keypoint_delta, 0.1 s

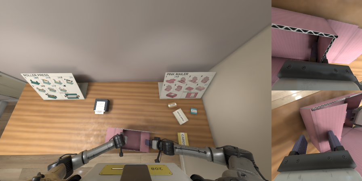R 116 832 -123, -57 82 6, -82 -57 9, 64. L -115 891 -99, 0 100 0, -99 0 10, 3. Base. Head 0 69. Camera 907, 0 93 36, 100 0 0

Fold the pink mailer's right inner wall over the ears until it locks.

R456491504551511496527535498 L500509500505499500496499501 B500500500
